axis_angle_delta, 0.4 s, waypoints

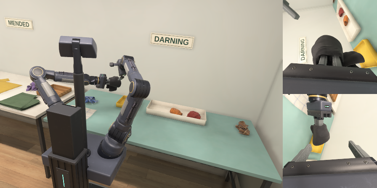R 424 -32 469, 63 54 -56, 43 36 83, 110. L 471 26 357, 64 -75 -17, 8 29 -95, 12. Base. Camera -791 -537 861, 89 23 -40, 28 -96 8

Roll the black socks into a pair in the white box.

right position: 0.0 0.0 0.0
left position: 0.0 0.0 0.0; rotation: 0.63 -0.76 -0.18 25.5; gripper: 1.2
base: 0.0 0.0 0.0
